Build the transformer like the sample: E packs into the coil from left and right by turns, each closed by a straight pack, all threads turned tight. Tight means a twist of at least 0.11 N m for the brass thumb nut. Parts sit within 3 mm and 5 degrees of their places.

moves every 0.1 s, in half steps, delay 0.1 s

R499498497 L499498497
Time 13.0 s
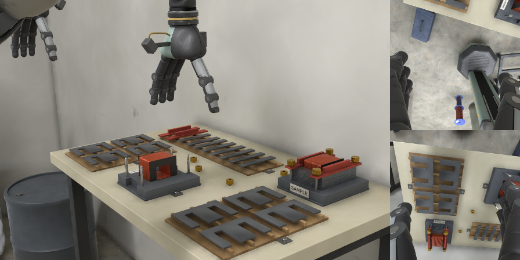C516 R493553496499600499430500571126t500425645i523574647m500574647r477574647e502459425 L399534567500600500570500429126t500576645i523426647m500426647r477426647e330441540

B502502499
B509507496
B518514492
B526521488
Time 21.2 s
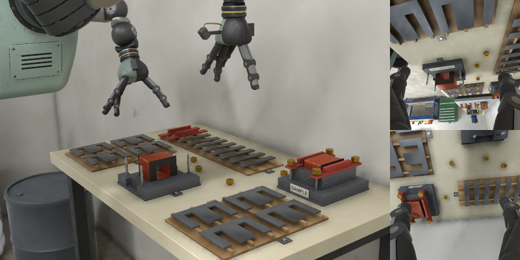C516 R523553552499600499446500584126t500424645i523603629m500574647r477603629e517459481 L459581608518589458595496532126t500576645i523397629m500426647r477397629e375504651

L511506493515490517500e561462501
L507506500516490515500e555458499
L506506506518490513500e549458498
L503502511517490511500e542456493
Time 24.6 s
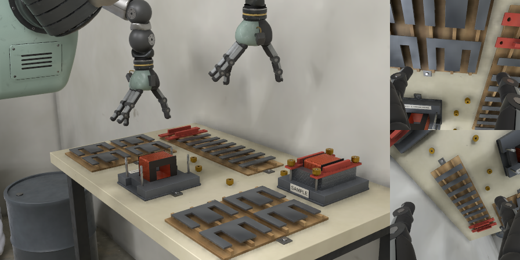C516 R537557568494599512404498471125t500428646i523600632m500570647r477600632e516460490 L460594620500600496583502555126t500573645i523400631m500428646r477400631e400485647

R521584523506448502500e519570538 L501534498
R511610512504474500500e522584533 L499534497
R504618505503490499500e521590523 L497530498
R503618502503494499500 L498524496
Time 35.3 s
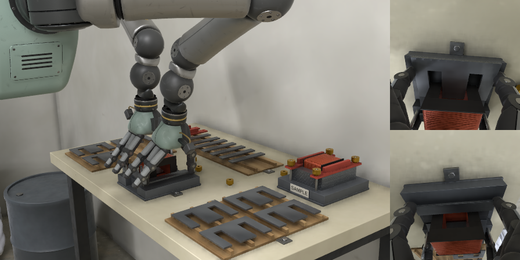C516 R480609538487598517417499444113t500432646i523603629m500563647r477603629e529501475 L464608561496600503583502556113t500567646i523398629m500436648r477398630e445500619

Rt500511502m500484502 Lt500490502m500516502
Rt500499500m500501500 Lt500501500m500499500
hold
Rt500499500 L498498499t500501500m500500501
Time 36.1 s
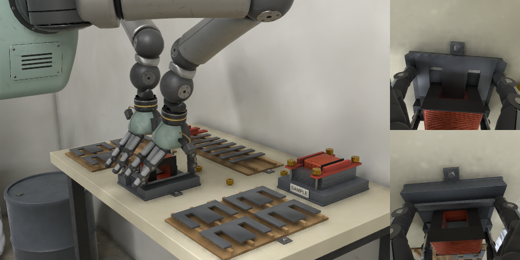C516 R480609538487598517417499444121t500429645i523603629m500568647r477603629e529501475 L464608561496600503583502556120t500570646i523398629m500432648r477398630e445500619

Rt500498500 Lm500497499
R499498497t500501500 L497498501t500504499m500498499
R507494485m500500499 L490494512t500502499
R514490474 L481490523m500499499
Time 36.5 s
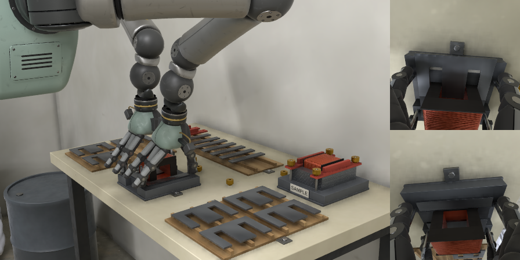C516 R480608538487598517417499444126t500426645i523603629m500572647r477603629e529500473 L464608562496600503583502556126t500576645i523398629m500429647r477399631e444500620

R517488468 L476488530t500498500
R517490473m500501500 L477490528r500498498
R511494483 L486494519t500498500
hold
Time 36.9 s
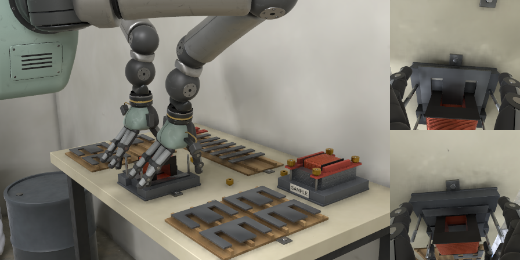C516 R484606532487598518417499444126t500426645i523603629m500572647r477603629e529499465 L460606568496600503583501556126t500575645i523398629m500429646r477399631e439498626

hold
hold
Lm500489496r500497497
Lm500482491
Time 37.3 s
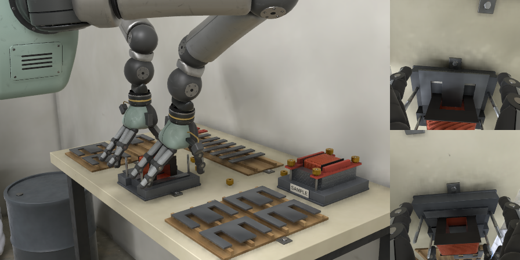C516 R485606532487598517417498444126t500426645i523603629m500572647r477603629e529499465 L460606568496600503583502556126t500574645i523398629m500428646r477399631e439498626

Lm500481490
Lm500483489
Lm500488492
Lm500492494
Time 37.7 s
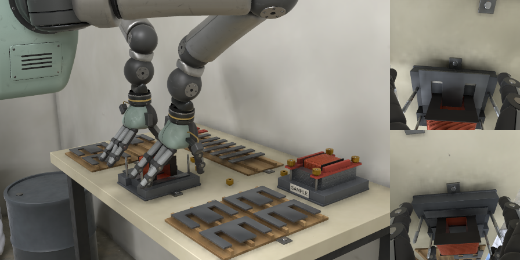C516 R485606532487598517417499444126t500426645i523603629m500572647r477603629e529499465 L460606568496600503583502555126t500574645i523398629m500406635r477399630e439498626

Lm500495496
Lm500496497
hold
Lm500498499
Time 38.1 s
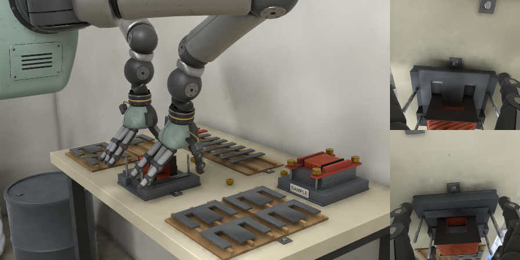C516 R485606532487598517417499444126t500426645i523603629m500572647r477603629e529499465 L460606568496600503583502555126t500574644i523398629m500398629r477399630e439498626

Lm500499499
Lm500499500
Rm500507498
Rm500516492
Rm500519490
Rm500519489
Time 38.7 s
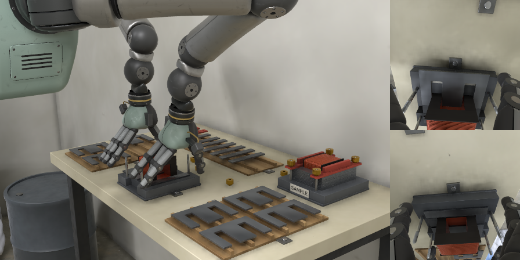C516 R485606532487598517417499444126t500426645i523603629m500582643r477603629e529499465 L460606568496600503583502555126t500574644i523398629m500397629r477399630e439498626

Rm500515490
Rm500511492
hold
Rm500505495
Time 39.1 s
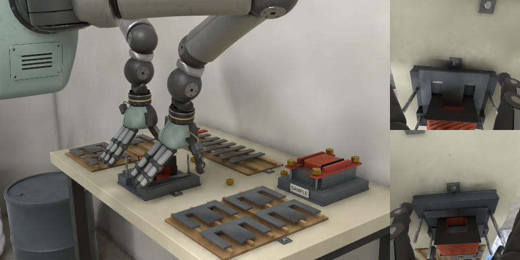C516 R485606532487598517417499444126t500426645i523603629m500600631r477603629e529499465 L460606568496600503583502555126t500574644i523398629m500397629r477399630e439498626

hold
hold
Rm500504496 L511500516502500497500
L527502536504500493500
L539504551505500489500
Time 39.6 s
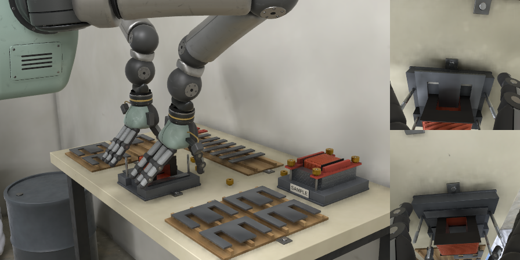C516 R485606532487598517417499444126t500426645i523603629m500600631r477603629e529499465 L463606572498600504583499555126t500574644i523398629m500397629r477398630e438498627

R499498502499500497500 L545504559506500487500
R514500511497500493500 L549504561506500487500e483492515
R531500522495500490500 L548506559506500487500e484494514
R546502529493500484500m500504496 L537512542504500490500e494502506
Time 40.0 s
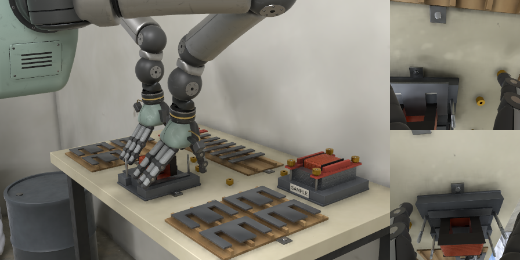C516 R488607534491598515417501444126t500426645i523603629m500600631r477603629e529497469 L474607585508599508583489555126t500574644i523398629m500397629r477398630e434496630

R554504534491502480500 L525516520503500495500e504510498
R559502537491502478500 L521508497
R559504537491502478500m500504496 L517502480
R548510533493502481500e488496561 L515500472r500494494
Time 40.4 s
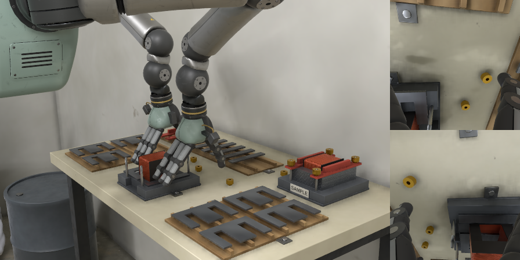C516 R501608542506599509417510445126t500426645i523603629m500601631r477603629e527495482 L479610586509599510583487555126t500574644i523398629m500397629r477398629e436498629

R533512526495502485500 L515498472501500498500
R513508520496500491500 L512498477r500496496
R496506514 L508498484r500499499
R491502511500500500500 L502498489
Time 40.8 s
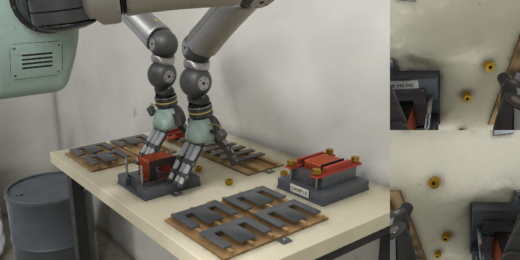C516 R506610547513599505418514445126t500426645i523603629m500601631r477604628e525495490 L482610581510599510583486554126t500574644i523398629m500397629r477392624e440499625

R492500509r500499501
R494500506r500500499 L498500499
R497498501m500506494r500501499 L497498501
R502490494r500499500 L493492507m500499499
